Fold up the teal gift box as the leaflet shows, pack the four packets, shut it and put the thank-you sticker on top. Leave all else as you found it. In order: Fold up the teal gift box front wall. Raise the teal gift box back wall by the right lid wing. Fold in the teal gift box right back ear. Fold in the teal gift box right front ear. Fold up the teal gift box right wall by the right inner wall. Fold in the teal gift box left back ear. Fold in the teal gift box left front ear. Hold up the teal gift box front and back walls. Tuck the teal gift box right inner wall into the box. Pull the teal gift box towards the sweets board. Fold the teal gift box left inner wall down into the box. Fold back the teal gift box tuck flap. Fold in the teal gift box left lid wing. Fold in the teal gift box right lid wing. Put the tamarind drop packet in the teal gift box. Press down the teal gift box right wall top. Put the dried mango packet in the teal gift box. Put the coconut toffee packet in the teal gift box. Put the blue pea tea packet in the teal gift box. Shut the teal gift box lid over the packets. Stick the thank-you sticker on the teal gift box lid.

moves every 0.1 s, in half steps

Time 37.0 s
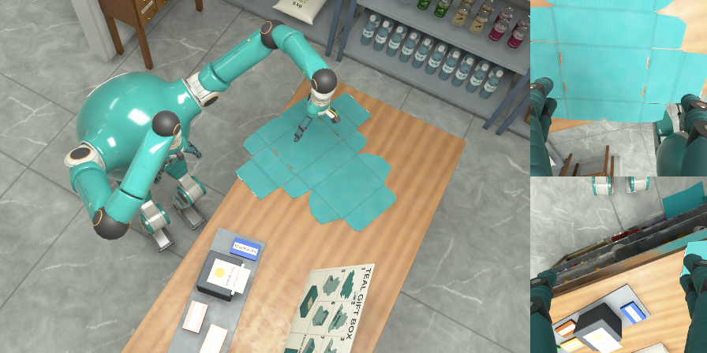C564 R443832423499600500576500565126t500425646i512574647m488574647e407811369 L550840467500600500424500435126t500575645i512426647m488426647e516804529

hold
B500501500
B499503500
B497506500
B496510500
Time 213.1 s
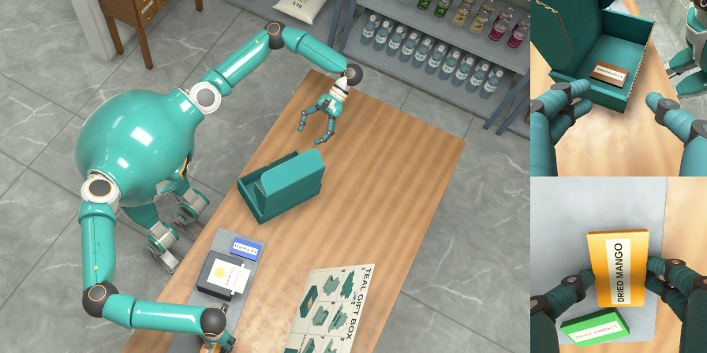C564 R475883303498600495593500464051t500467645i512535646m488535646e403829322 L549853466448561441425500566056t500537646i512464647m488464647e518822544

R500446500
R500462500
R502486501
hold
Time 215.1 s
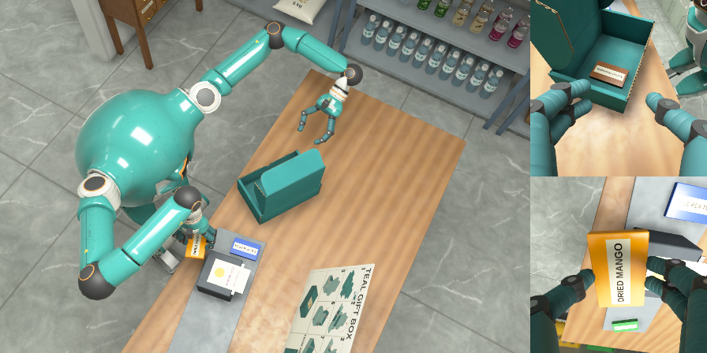C564 R460851370503599486599496491051t500467645i512535646m488535646e407807329 L548853466448561441425500566056t500537646i512464647m488464647e518821544

R520492602496486500500e580466545
R523496601496486500500e582466555
R528498601496484500500e585470563
R533500599496484500500e583474571
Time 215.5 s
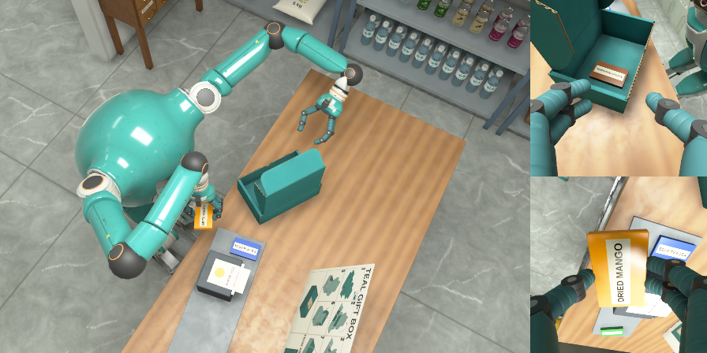C564 R465850396505598481600496503051t500467645i512535646m488535646e426800342 L548853466448561441425500566056t500537646i512464647m488464647e518821544

R538502598496484500500
R545506594496482500500
R551508590494480499500
R559510583493480501500
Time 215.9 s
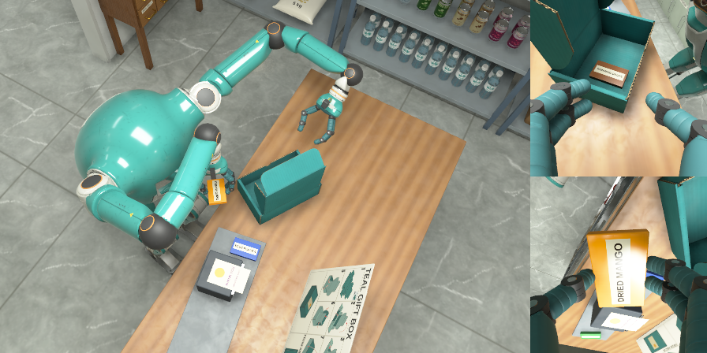C564 R473851414507597478599497515051t500467645i512535646m488535646e443797360 L549853466448561441425500566056t500537646i512464647m488464647e518821544

R566514578493478501500
R576518567493478501500e549510585
R585520554490476502500
R594522536490476502500
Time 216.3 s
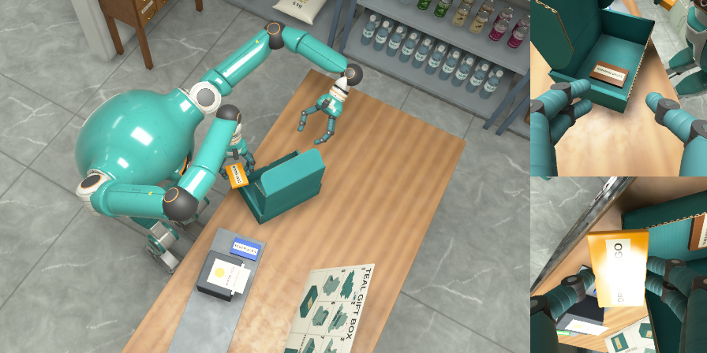C564 R490855432509596472595500533051t500467645i512535646m488535646e454800380 L548853466448561441425500566056t500537646i512464647m488464647e518822544

R597524517490476502500
R590532498494478504500
R579542486497482505500
R554558482506488505500
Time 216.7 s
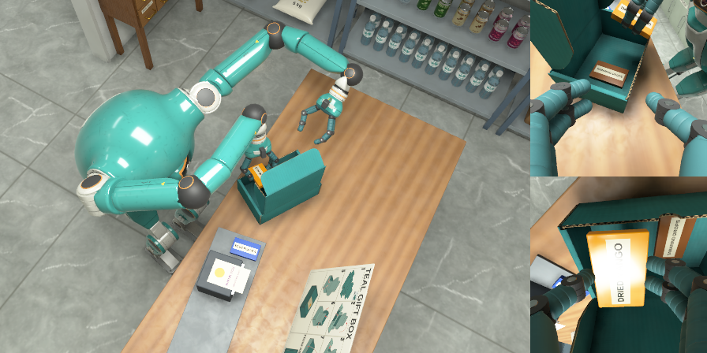C564 R510862433511594469588506547051t500467645i512535646m488535646e461808390 L549853466448561441425500566056t500537646i512464647m488464647e518822544

R525570486513494506500e512542477
R509572487516498508500e509542469
R504566488516500508500e510544471
R504552493513502506500e504536475
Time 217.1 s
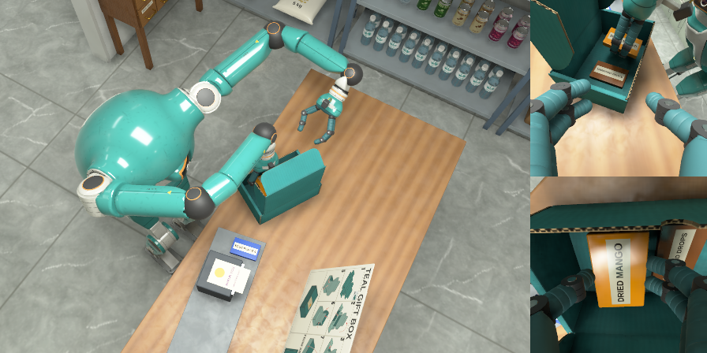C564 R513877431506598479587506549051t500467645i512535646m488535646e463817385 L548853466448561441425500566056t500537646i512464647m488464647e518821544

R503540495509502504500
R503532495507500504500
R503526495508500502500t500506499i500495499m500493499
R500518496t500502500i500498500m500498500
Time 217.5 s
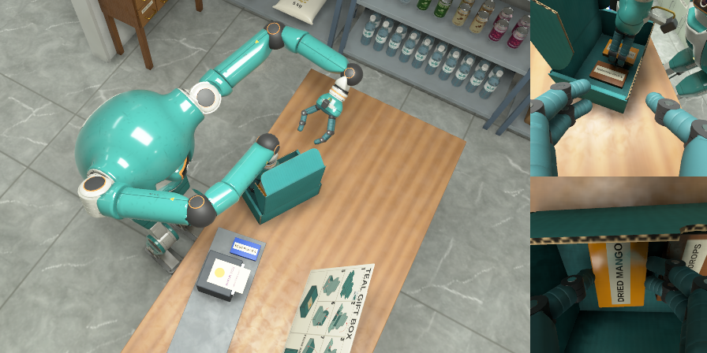C564 R514885430503599485587505549051t500467645i512535646m488535646e464823382 L548853466448561441425500566056t500537646i512464647m488464647e518822544

Rt500499500i500501500m500501500
Rt500498500i500502500m500502500
Rt500497500i500504500m500504500
Rt500496500i500505500m500504500
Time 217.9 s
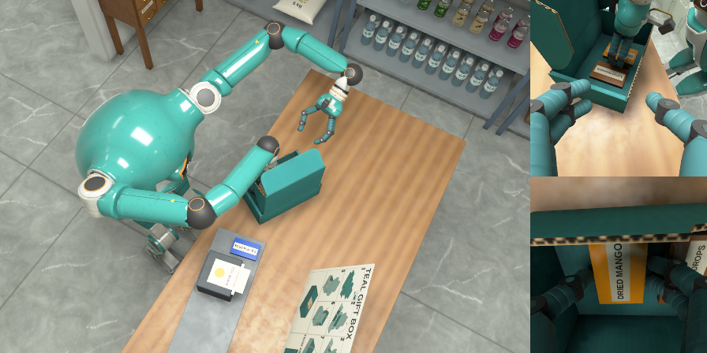C564 R514886430503599486587505549055t500464646i512537646m488537647e464824381 L549853466448561441425500566056t500537646i512464647m488464647e518822544

Rt500495500
Rt500496500
hold
hold
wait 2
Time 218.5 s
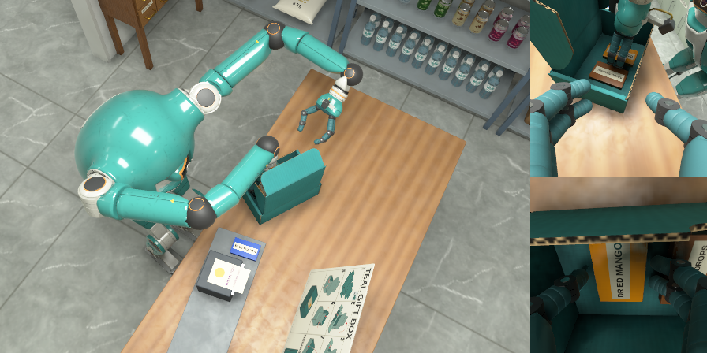C564 R514885430503599486587505549064t500459646i512540646m488540647e464824381 L549853466448561441425500566056t500537646i512464647m488464647e518822544

R498468504493500496500
R496436507486500493500
R496420512482498491500i500499500
R494422513480498490500e490442538
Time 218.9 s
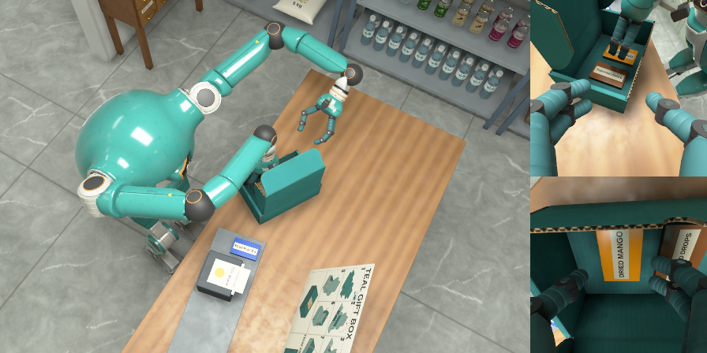C564 R513874431507597477587505549064t500459646i512541646m488540647e463816385 L548853466448561441425500566056t500537646i512464647m488464647e518822544

R495424511480500490500e485442535
R488430505484496492500t500498500i500502500m500502500
R458460486495482502500
R428488461504466509500t500498500m500502500
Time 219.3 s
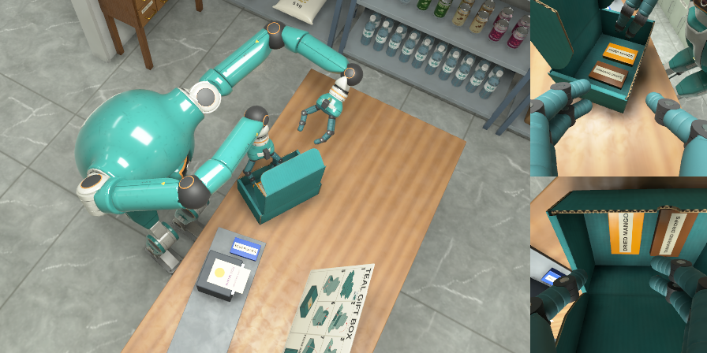C564 R509861431513594468584506554066t500458646i512541646m488541647e460806387 L549854466447561441425500566056t500537646i512464647m488464647e518821544

R415498442508458511500
R419492435509458513500e454496392
R426486429509460513500e445498396
R434482422508464511500
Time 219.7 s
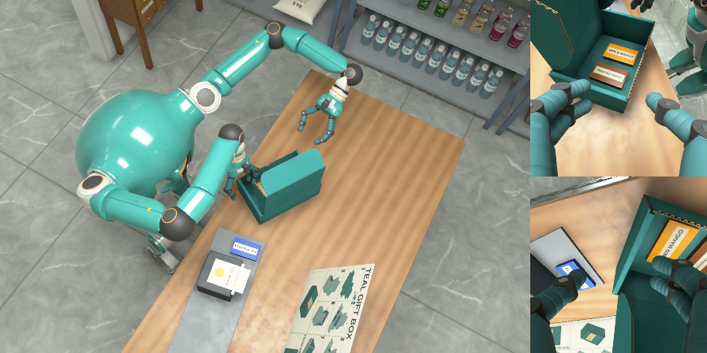C564 R492859417515597478563508578067t500457646i512542646m488541647e450805363 L549853466448561441425500566056t500537646i512464647m488464647e518821544

R445484414506468510500
R452484409505472507500
R457488407504476506500
R461490404504478506500
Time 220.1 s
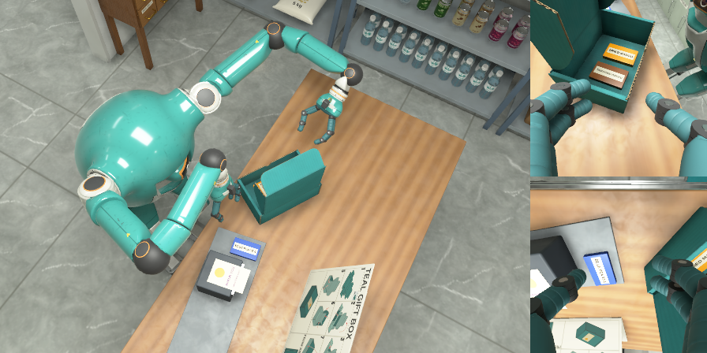C564 R481855398515598486543507590068t500457646i512542646m488542647e435809343 L549853466448561441425500566056t500537646i512464647m488464647e518822544

R467494405504480504500e416520435
R470496404503482504500e412518443
R471498402503484504500e414520452
R471502402503486504500
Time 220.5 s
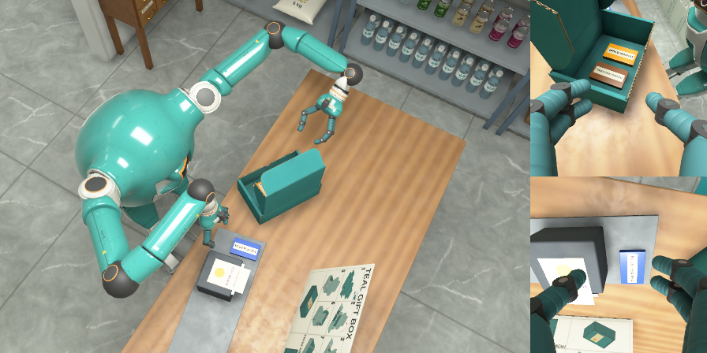C564 R475854379515598490531505595068t500457646i512542646m488542647e416814330 L549853466448561441425500566056t500537646i512464647m488464647e518821544

R472506401501488503500
R473508402501488503500
R473510402501488503500
R475510402502488501500
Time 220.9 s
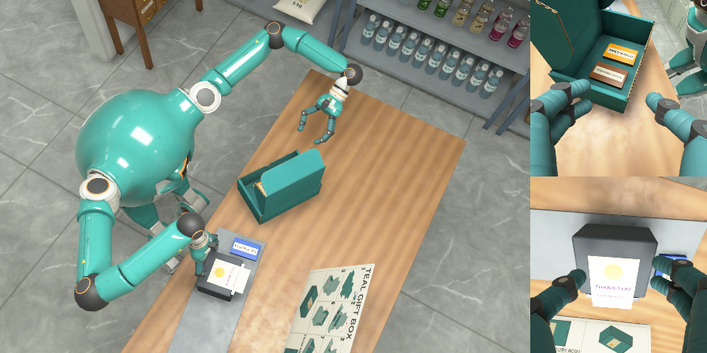C564 R469856355514599493521504598068t500457646i512542646m488542647e398819323 L549853466448561441425500566056t500537646i512464647m488464647e518821544

R475512402502490501500
R477516403502490501500e442512495
R477516403502490501500e449506499
R475516402502490501500
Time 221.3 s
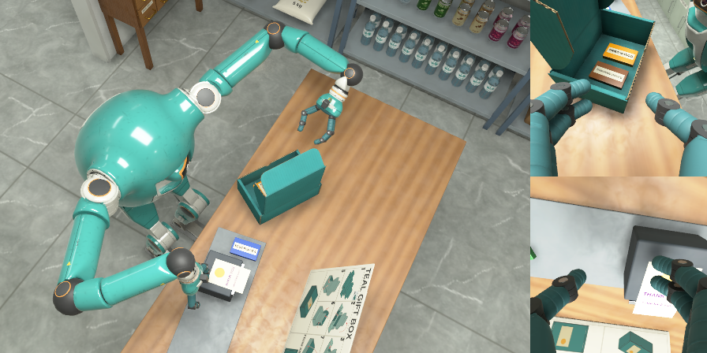C564 R464859333514599496513502599068t500457646i512542646m488542647e385822322 L549853466448561441425500566056t500537646i512464647m488464647e518821544

R476518405502492501500
R477522403502492501500
R477522403500492500500
R476522405500492500500
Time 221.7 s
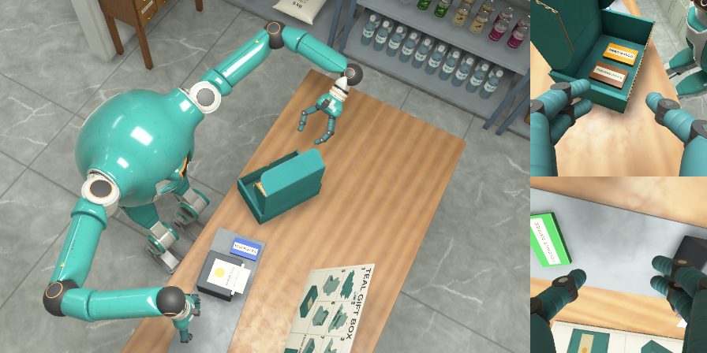C564 R459863311514599498507501600068t500457646i512542646m488542647e379825321 L549853466448561441425500566056t500537646i512464647m488464647e518821544

R478522406502492501500
R477524403502492501500
R478526406500492500500e510504498
R479524413500494500500e515508496
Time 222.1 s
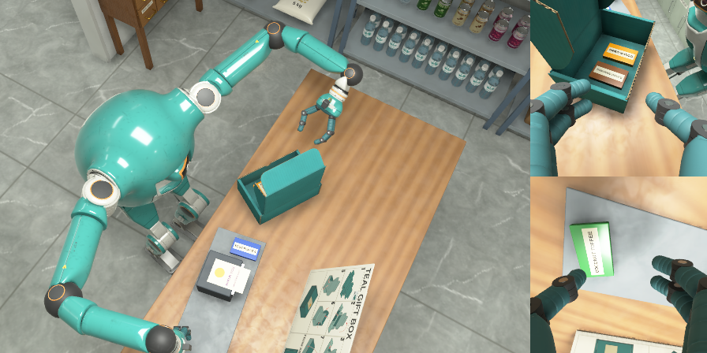C564 R454869290514599501501499600068t500457646i512542646m488542647e380827321 L549854466448561441425500566056t500537646i512464647m488464647e518821544

R487512446498496499500e513510496
R496504482e503500499
hold
hold
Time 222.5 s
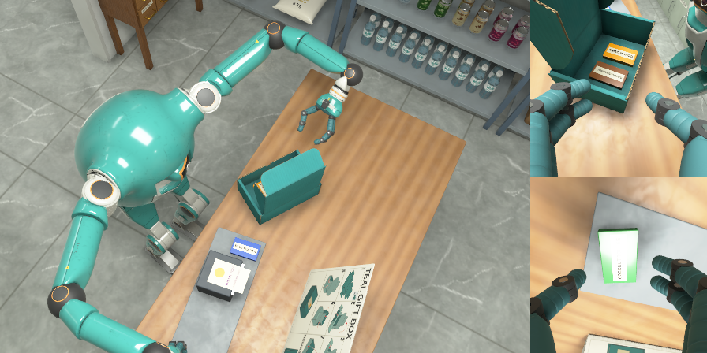C564 R452870283514599500499500600068t500457646i512542646m488542647e381828321 L549854466448561441425500566056t500537646i512464647m488464647e518821544

hold
hold
R507520499500502504500
R512540499501502507500
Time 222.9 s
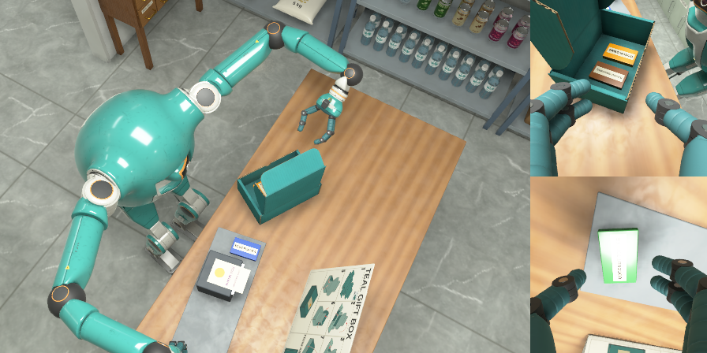C564 R452871283514599500499500600068t500457646i512542646m488542647e382828320 L548853466448561441425500566056t500537646i512464647m488464647e518821544

R513546500501502507500
R512540499501504507500
R509534500499502506500
R506528501500500504500
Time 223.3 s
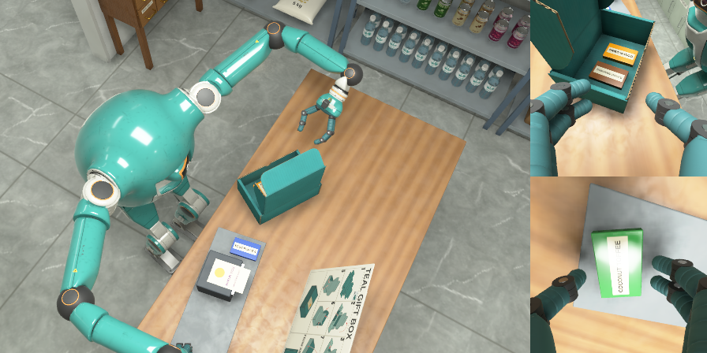C564 R455881283508600500501500600068t500457646i512542646m488542647e386832320 L549853466448561441425500566056t500537646i512464647m488464647e518821544

R506524501500500504500
R504520500
R503512499499500502500
hold
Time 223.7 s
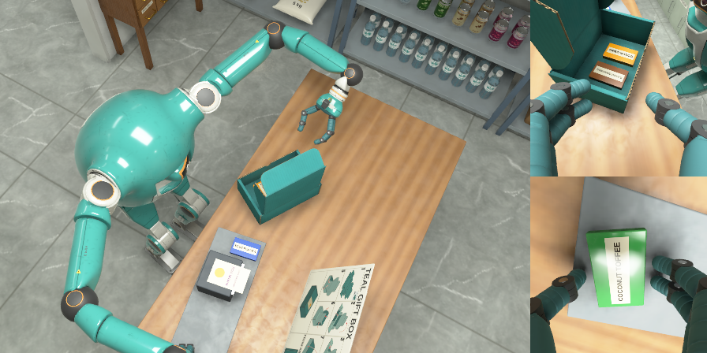C564 R456885283506600500501500600068t500457646i512542646m488542647e388834320 L549853466448561441425500566056t500537646i512464647m488464647e518821544

R500500500
Rt500504500i500496500m500496500
Rt500505500i500495500m500495500
Rt500505500i500495500m500495500
Rt500505500i500495500m500495500
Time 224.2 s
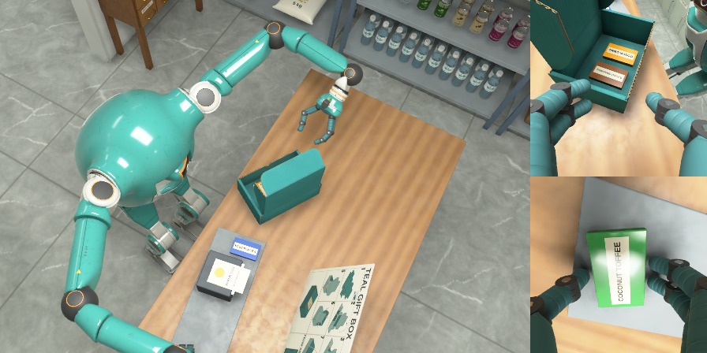C564 R456885283505600500501500600059t500461646i512538646m488538647e388834320 L549853466448561441425500566056t500537646i512464647m488464647e518821544

Rt500505500i500495500m500495500
Rt500505500i500495500m500495500
Rt500502500i500495500m500495500
Rt500502500i500499500m500498500
Rt500506498i500497499m500497499
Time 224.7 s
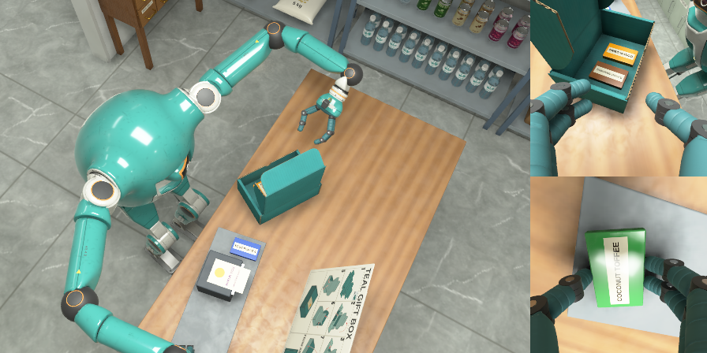C564 R456885283505600500501500600052t500464646i512534647m488534647e388834320 L549853466448561441425500566056t500537646i512464647m488464647e518821544

Rt500510498i500495499m500494499
R500498500i500494499
R500488500t500509498i500493499m500492499
R500474500
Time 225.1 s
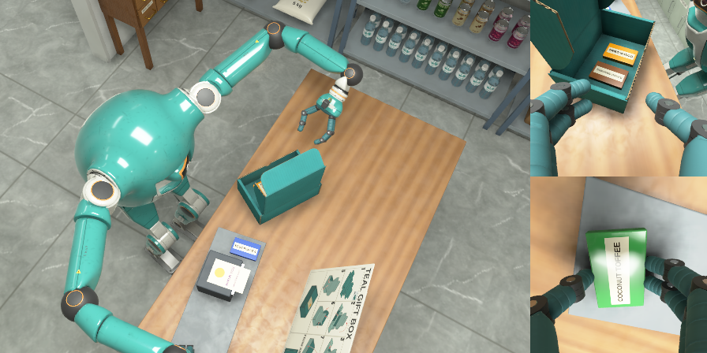C564 R456883283505600500501500600051t500466645i512534646m488534647e388833320 L549853466448561441425500566056t500537646i512464647m488464647e518821544

R500458500
R501448498
R500464500
R500486500
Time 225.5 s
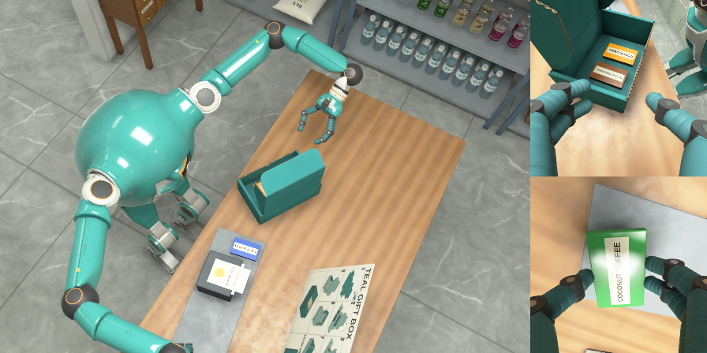C564 R456875283505600500501500600051t500466645i512534646m488534647e389830320 L549853466448561441425500566056t500537646i512464647m488464647e518821544

hold
hold
R502474537500504500500
R503450575498508499500e468472506
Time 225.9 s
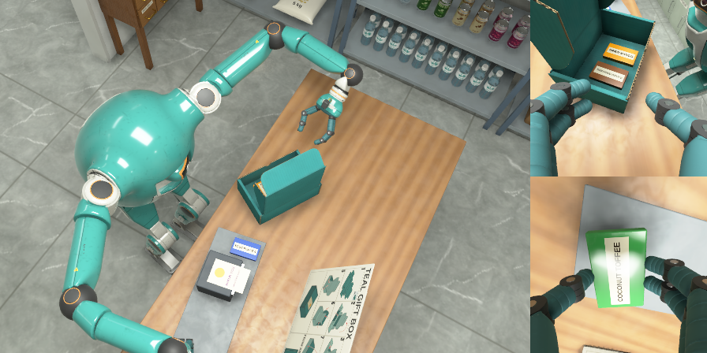C564 R456871288506600500503500600051t500466645i512534646m488534647e388830320 L549853466447561441425500566056t500537646i512464647m488464647e518821544

R501448592496512498500
R502460599496514498500
R505470601496514498500
R510474601496516498500
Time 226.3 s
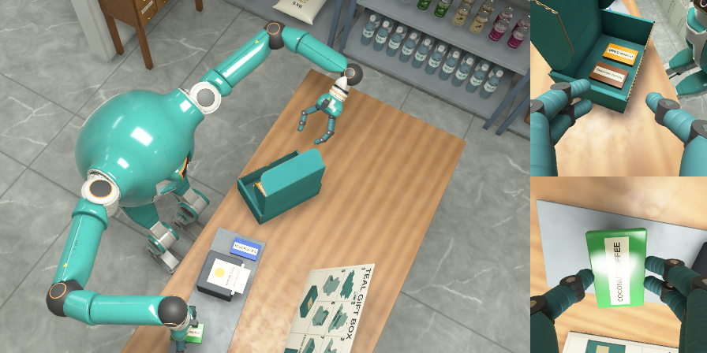C564 R457863310507600496513503599051t500466645i512534646m488534647e381825321 L548853466448561441425500566056t500537646i512464647m488464647e518822544

R511476604496516498500
R511478604497516496500
R511480604497516496500e516480504
R513484603497516496500
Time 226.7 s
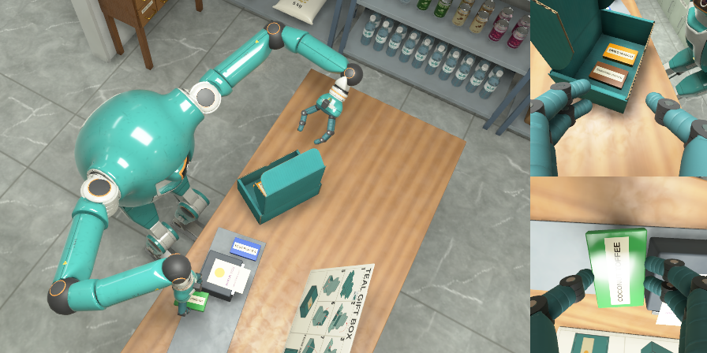C564 R459859330508599493524505597051t500466645i512534646m488534647e383821322 L548853466448561441425500566056t500537646i512464647m488464647e518822544

R515486604497516496500
R515488604497518496500
R518486603496518496500
R520486602496518494500
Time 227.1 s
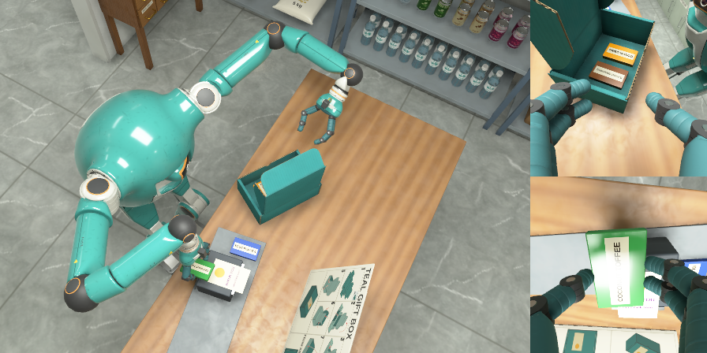C564 R462855356510599488538508592051t500466645i512534646m488534647e394818323 L548853466448561441425500566056t500537646i512464647m488464647e518821544

R522490603498518495500e572470518
R522492603498518495500e580468527
R524492604496518494500
R527492603496518494500
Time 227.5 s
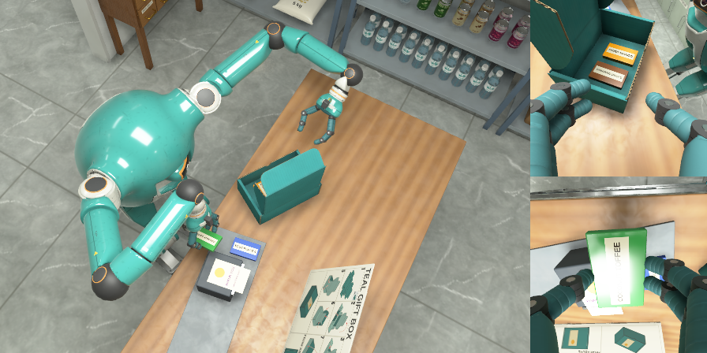C564 R467854378512598484550508586051t500466645i512534646m488534647e412812329 L548854466447561441425500566056t500537646i512464647m488464647e518822544

R530492600496518494500
R533496599499518493500
R537496601499518493500e583466571
R539498600497518492500e579466580
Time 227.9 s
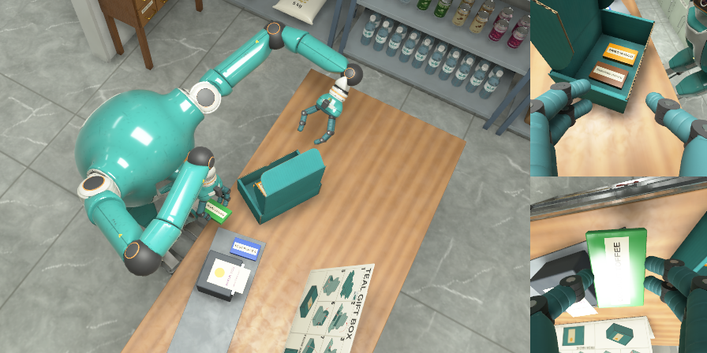C564 R473853398513597481561508579051t500466645i512534646m488534647e432805343 L548853466448561441425500566056t500537646i512464647m488464647e518821544

R543500598497518492500e573472586
R548502596497520492500e568476592
R554502592497520492500
R559504588498518490500
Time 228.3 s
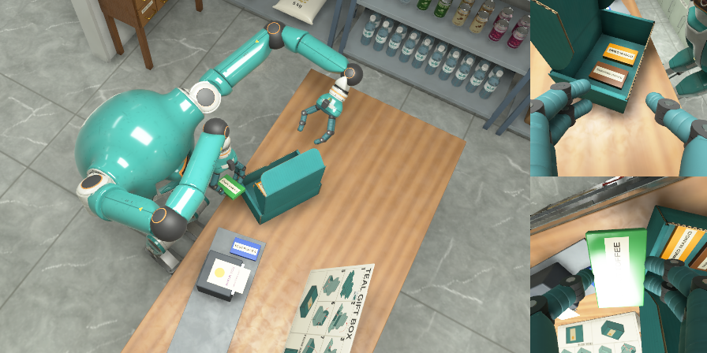C564 R485853421515596475574506567051t500466645i512534646m488534647e447799364 L549853466448561441425500566056t500537646i512464647m488464647e518821544

R565508580498518490500
R576512572498518490500
R586516556497518492500
R594518540497516492500
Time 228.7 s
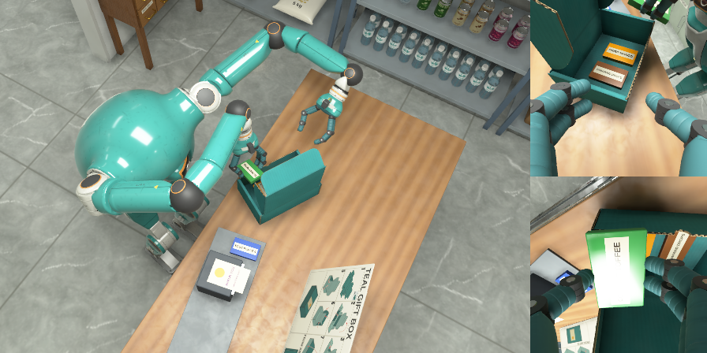C564 R502856436516594471583503556051t500466645i512534646m488534647e457801384 L549853466448561441425500566056t500537646i512464647m488464647e518821544

R599522521499512493500e525524566
R596528501503508495500
R572546489507506499500
R548564484513504504500
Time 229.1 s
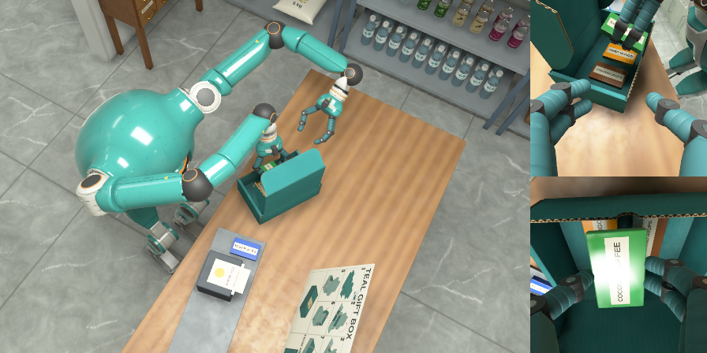C564 R519864437515595473586501550051t500466645i512534646m488534647e462809396 L549853466448561441425500566056t500537646i512464647m488464647e518821544

R526570484518500509500
R511566487518498509500
R504554491514500507500
R504542493511500505500e504526482
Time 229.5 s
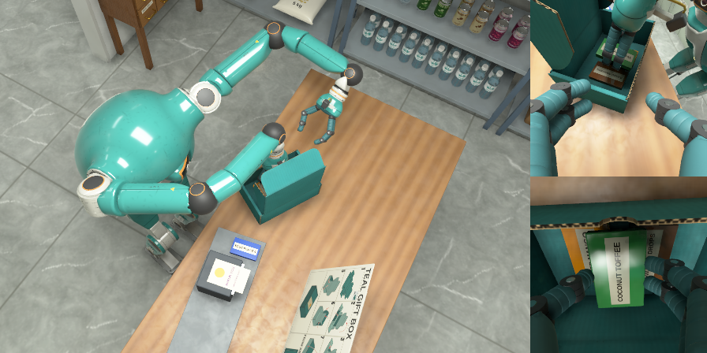C564 R522877435509598483586500550051t500466645i512534646m488534647e465819391 L549853466448561441425500566056t500537646i512464647m488464647e518821544

R503534495509500504500e501516485
R502528496508500502500
R502516496
hold
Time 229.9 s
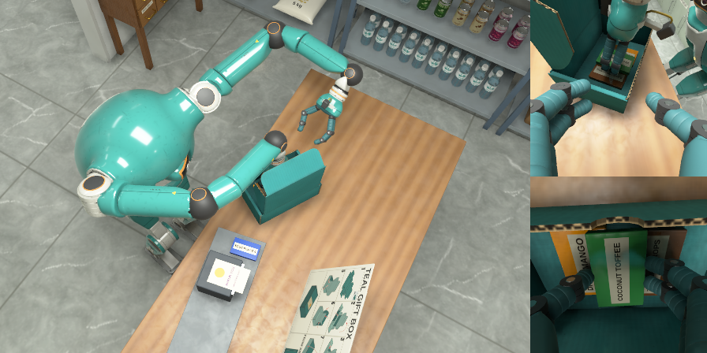C564 R523883434508599488586499550051t500466645i512534646m488534647e465822388 L549853466448561441425500566056t500537646i512464647m488464647e518821544

hold
hold
hold
hold
R499498497499500502500
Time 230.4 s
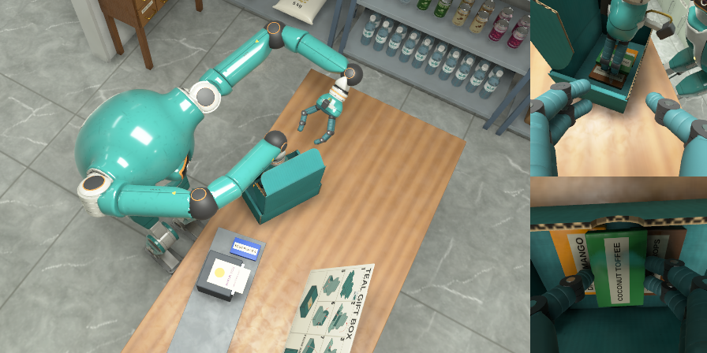C564 R523882434507599488586500550051t500466645i512534646m488534647e465822388 L549853466448561441425500566056t500537646i512464647m488464647e518821544

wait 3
Rt500504499i500496499m500496499
Rt500501500i500499500m500499500
Rt500499500i500502500m500502500
Rt500498500i500503500m500503500
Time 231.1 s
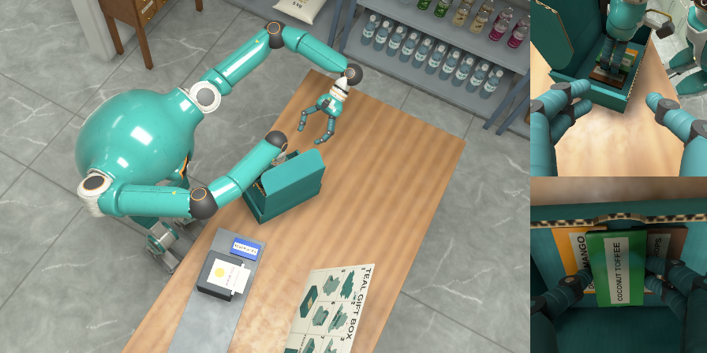C564 R522882434507599488586500550054t500464645i512535646m488535647e465822388 L549853466448561441425500566056t500537646i512464647m488464647e518821544

Rt500496500i500504500m500504500
Rt500495500i500505500m500505500
hold
Ri500502500m500502500
hold
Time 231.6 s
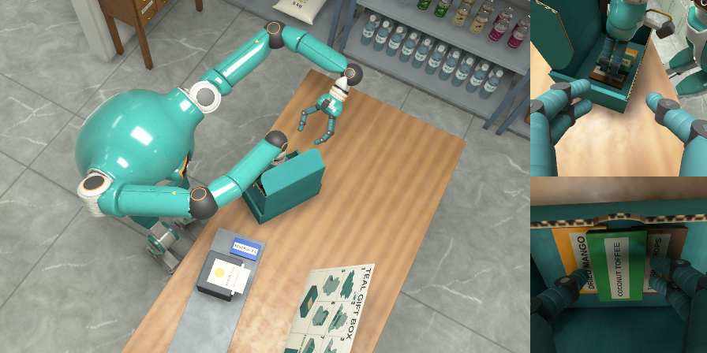C564 R522882434507599488586500550063t500459645i512540646m488540647e465822388 L549853466448561441425500566056t500537646i512464647m488464647e518821544

hold
R498478504496500496500
R496438509485500490500
R493406514476500486500
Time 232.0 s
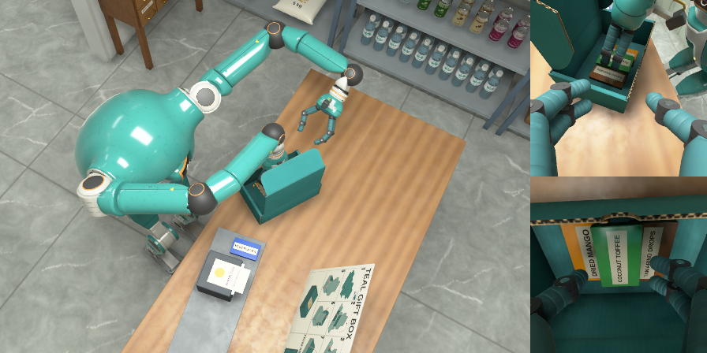C564 R522873435512597481586500550064t500459645i512540646m488540647e464818390 L549853466447561441425500566056t500537646i512464647m488464647e518821544

R491398518472500484500
R473422504479500489500t500492500i500508500m500508500e479440521
R437460482491502496500t500483500i500517500m500517500e475452465
R412484465t500483500i500518500m500518500e472466426
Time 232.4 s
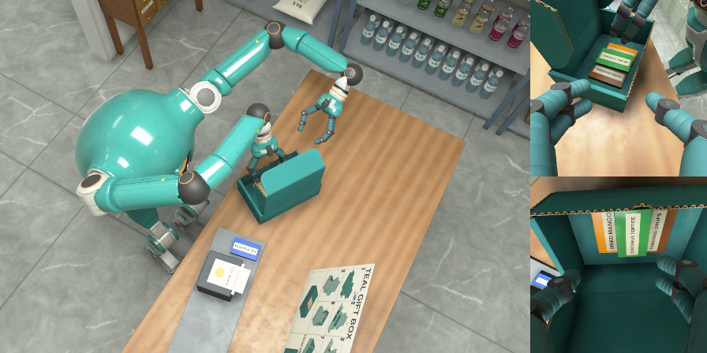C564 R512860434518593469587499550086t500448646i512551647m488551647e460806392 L549853466447561441425500566056t500537646i512464647m488464647e518822544

R404490459503504499500t500487500e470474418
R407494458504508500500t500494500e466480420
R408494456506512501500e461480422
R412494449511516501500
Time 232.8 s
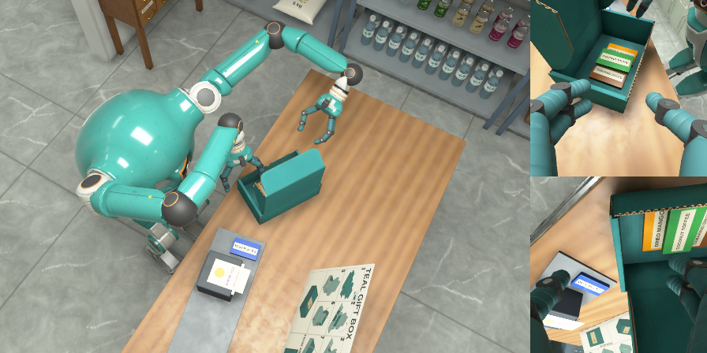C564 R492858424518594472590497544102t500440646i512559647m488559647e453800374 L549853466448561441425500566056t500537646i512464647m488464647e518821544

R419494439515524501500
R437498426520534501500
R461504413524544501500
R489514405527548505500
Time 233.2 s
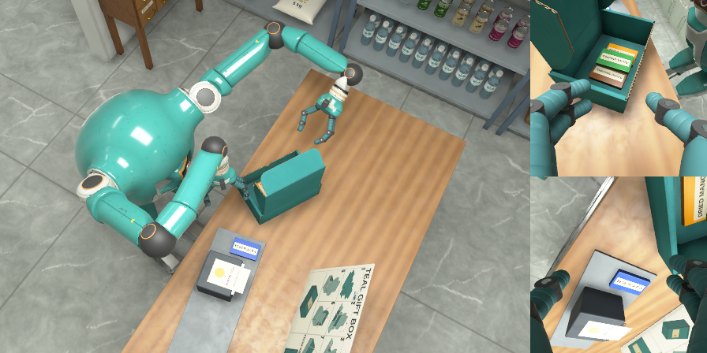C564 R481857410513597481597492522103t500439646i512559646m488559647e441801353 L548853466448561441425500566056t500537646i512464647m488464647e518821544

R517524408526548506500e446538424
R536530411522544505500e459538444
R545534415520540505500e474542458
R549536420517536506500e488540471
